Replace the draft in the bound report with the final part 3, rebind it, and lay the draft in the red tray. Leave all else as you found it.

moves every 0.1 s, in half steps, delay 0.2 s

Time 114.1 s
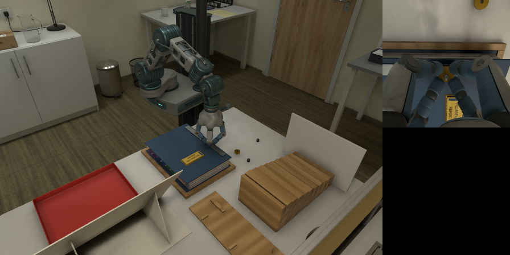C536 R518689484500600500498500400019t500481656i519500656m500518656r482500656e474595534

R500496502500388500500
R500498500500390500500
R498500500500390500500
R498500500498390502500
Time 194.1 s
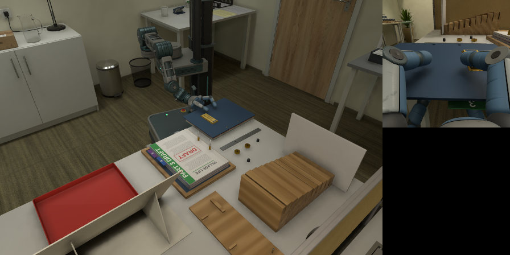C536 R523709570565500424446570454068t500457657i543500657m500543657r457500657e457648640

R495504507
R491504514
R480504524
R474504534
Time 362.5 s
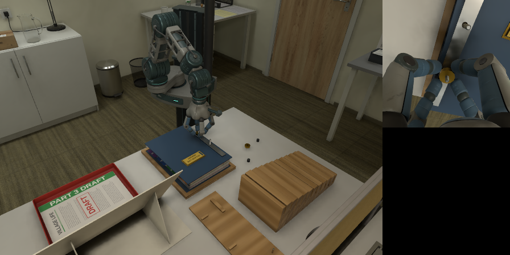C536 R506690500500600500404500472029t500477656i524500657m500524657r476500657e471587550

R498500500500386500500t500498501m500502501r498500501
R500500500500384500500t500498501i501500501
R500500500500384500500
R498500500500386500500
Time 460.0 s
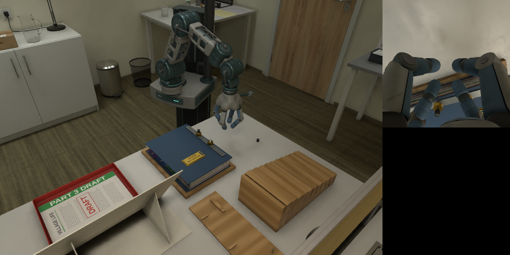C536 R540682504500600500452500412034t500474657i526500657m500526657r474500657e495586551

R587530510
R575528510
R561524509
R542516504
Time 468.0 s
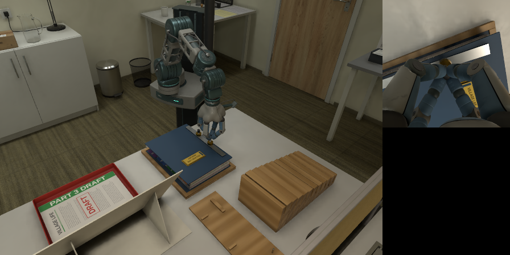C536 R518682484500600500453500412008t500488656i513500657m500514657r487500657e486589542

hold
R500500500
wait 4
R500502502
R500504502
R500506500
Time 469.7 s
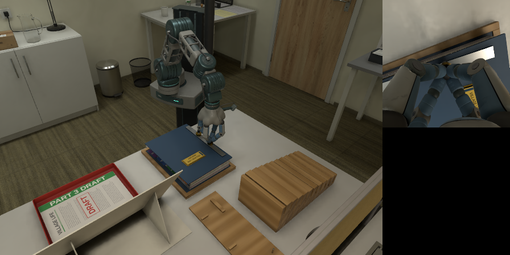C536 R518686484500600500453500412008t500487656i513500656m500514657r487500657e486590541

hold
R500504500
R500508500
R500510500
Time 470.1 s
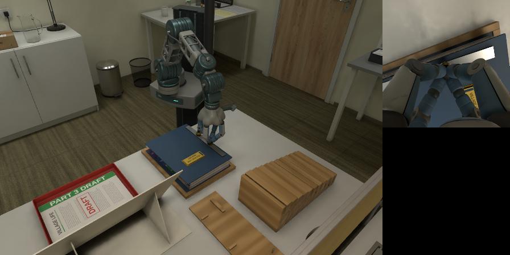C536 R518686484500600500453500412008t500487656i513500656m500514657r487500657e486590541

R500512500
hold
Rt500509496i485500491r517500490
R500506498
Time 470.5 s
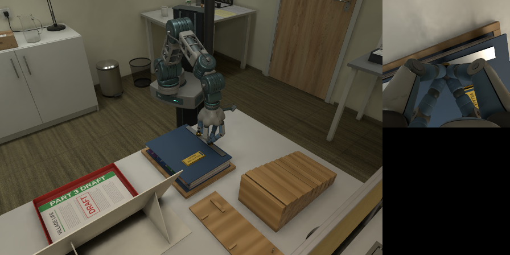C536 R518687484500600500453500412007t500487656i513500656m500514656r487500657e487590541

R500502498
R500498498
R500496498
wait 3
Rt500505498i492500496m500492496r509500496
Rt500500499i501500500m500501500r501500500
Rt500498500i502500500m500502500r498500500
Rt500496500i504500500m500504500r496500500
Rt500489500i511500500m500510500r489500499
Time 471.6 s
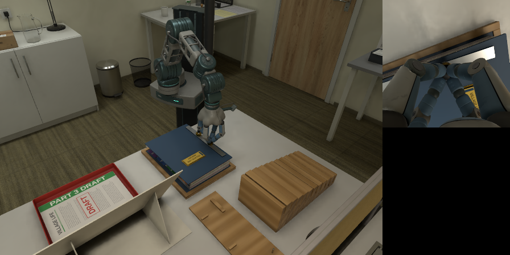C536 R518686484500600500453500412010t500486657i514500657m500515657r486500657e486590541

Rt500478499i519500500m500519500r478500499
R500500502t500483500i517500501r483500500
Rm500511501
Rt500498501
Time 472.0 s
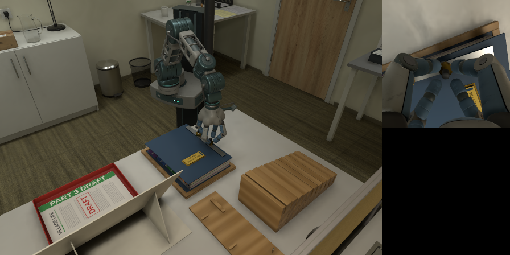C536 R518686484500600500453500412037t500471657i527500657m500527657r472500657e486590541

hold
R500498500m500501500
R500494500
R500488500
R500484500
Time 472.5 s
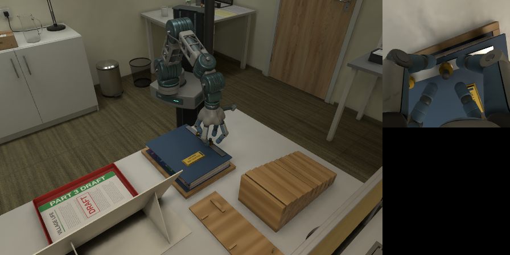C536 R518686484500600500453500412050t500465657i534500657m500534658r465500657e486590541

R496476501
R488466502
R477458507
R467452510
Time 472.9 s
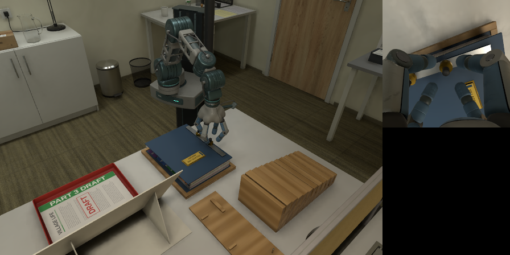C536 R518683484500600500453500412051t500465658i534500657m500535658r465500657e486589542

R458448512
R450444514
R450446514e460488526
R458452512
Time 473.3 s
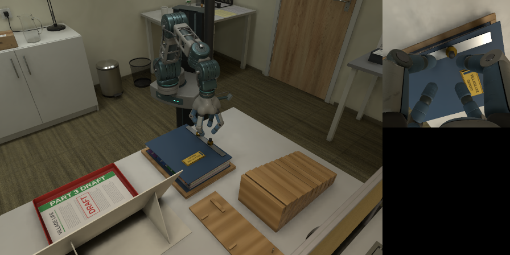C536 R512673486500600500453500412051t500465658i534500657m500535658r465500657e480585547

R467464508
R479476506
R488488502
R494496501
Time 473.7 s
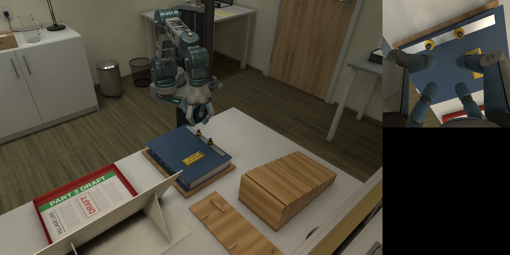C536 R503663488500600500453500412051t500465658i534500657m500535658r465500657e473583553

hold
hold
hold
hold
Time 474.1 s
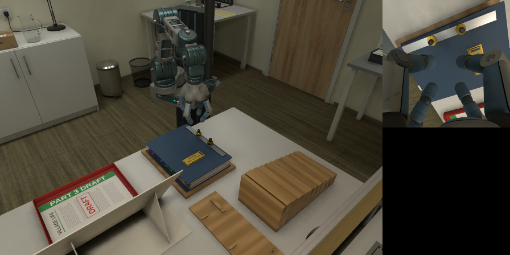C536 R501661488500600500453500412051t500465658i534500657m500535658r465500657e472583553

hold
hold
hold
hold
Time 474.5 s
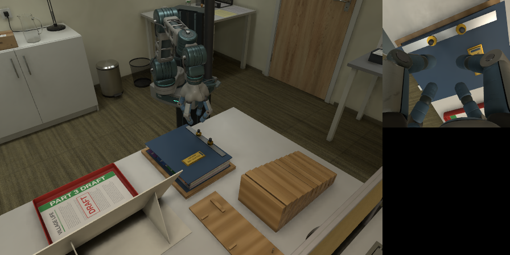C536 R501661488500600500453500412051t500465658i534500657m500535658r465500657e472583553

hold
hold
hold
hold
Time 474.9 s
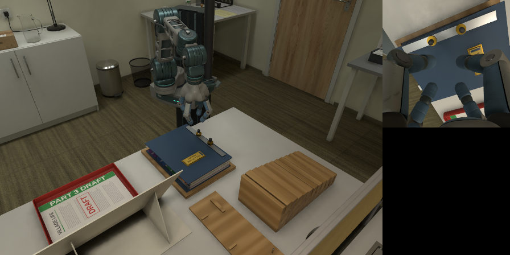C536 R501661488500600500453500412051t500465658i534500657m500535658r465500657e472583553

done
